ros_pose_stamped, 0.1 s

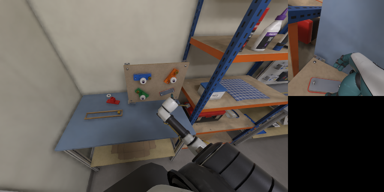R 439 -518 1003, 73 -68 -10, -14 0 -99, 65, tips 15 8 124, 24 89 125, 6 87 125, -10 40 66, -21 39 60. Base. Head -30 42. Camera 64 -47 1544, 64 -37 -67, -50 -87 0
pose: {position: {x: 0.4392, y: -0.5176, z: 1.0033}, orientation: {x: -0.327, y: 0.665, z: -0.628, w: 0.238}}
gripper: {position: 0.0649}
thumb: {thumb_x: 0.0150, thumb_y: 0.0081, thumb_z: 0.1243}
index: {index_x: 0.0239, index_y: 0.0886, index_z: 0.1255}
middle: {middle_x: 0.0059, middle_y: 0.0873, middle_z: 0.1251}
ring: {ring_x: -0.0097, ring_y: 0.0405, ring_z: 0.0658}
little: {little_x: -0.0212, little_y: 0.0390, little_z: 0.0598}
base: {forward: 0.0000, left: 0.0000, turn_left: 0.000}
head: {pan: -0.521, tilt: 0.732}

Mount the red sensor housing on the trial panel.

pose: {position: {x: 0.4300, y: -0.4932, z: 1.0193}, orientation: {x: -0.268, y: 0.725, z: -0.590, w: 0.234}}
gripper: {position: 0.0524}
thumb: {thumb_x: 0.0160, thumb_y: 0.0191, thumb_z: 0.1243}
index: {index_x: 0.0229, index_y: 0.0806, index_z: 0.1255}
middle: {middle_x: 0.0059, middle_y: 0.0803, middle_z: 0.1251}
ring: {ring_x: -0.0097, ring_y: 0.0405, ring_z: 0.0638}
little: {little_x: -0.0213, little_y: 0.0390, little_z: 0.0578}
